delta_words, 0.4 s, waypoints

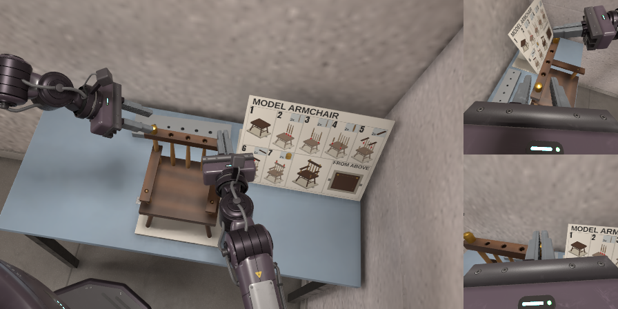R 65 817 446, -11 25 96, 99 -1 12, 3. L -110 793 464, 80 59 10, 12 0 -99, 32. Base. Camera 1191, 9 89 44, 99 -10 0

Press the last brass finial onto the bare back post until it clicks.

R down 38 near 1 tipnear 3 open 4 L right 2 down 1 away 2 tipaway 0 B500500500
